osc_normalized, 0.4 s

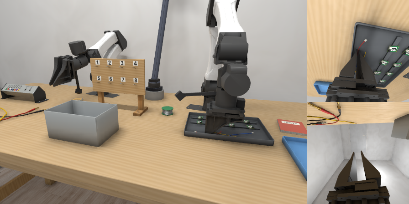R 353 -299 956, 98 4 -21, -8 98 -18, 18. L 324 339 856, 0 0 -100, -99 -16 0, 4. Camera 876 430 1117, -86 -43 -29, -44 90 -1

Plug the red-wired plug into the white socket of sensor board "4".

[0.041, 0.022, -0.008, 0.017, 0.042, 0.017, 0.53, -0.006, -0.004, 0.001, -0.005, 0.005, 0.001, 1.00]
